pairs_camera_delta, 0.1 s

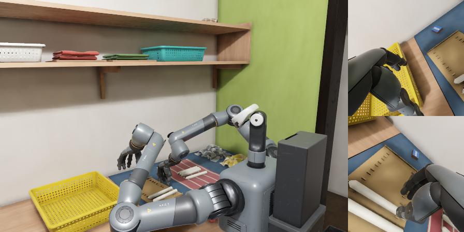R -47 340 1306, 2 98 21, -66 -14 74, 25, tips 16 26 124, 25 68 125, 6 67 125, -14 68 121. L -184 242 1131, 1 98 20, 69 14 -72, 96, tips 17 13 122, 29 -106 123, 6 -107 125, -18 -107 121. Base. Camera 663, -2 -98 -20

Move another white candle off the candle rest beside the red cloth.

R: position x=-21 y=+16 z=-19 rotation rx=+0.2 ry=-1.0 rz=+0.4 grip=+1 thumb thumb_x=+0 thumb_y=+0 thumb_z=+0 index index_x=+0 index_y=+0 index_z=+0 ring ring_x=+0 ring_y=+0 ring_z=+0 | L: position x=+0 y=+0 z=+0 rotation rx=+0.0 ry=+0.0 rz=+0.0 | base forward=+0 left=+0 turn_left=+0.0
